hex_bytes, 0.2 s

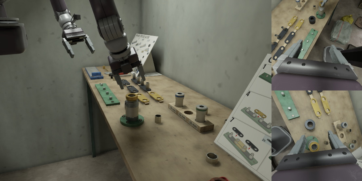R -14 200 704, 26 84 47, 93 -34 10, 75. L -250 129 939, 49 73 -47, -77 10 -64, 94. Base. Camera 347, 0 32 95, 100 0 0

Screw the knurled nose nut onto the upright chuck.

8A381986A90F7CA37F34E800800800800800800000800800800
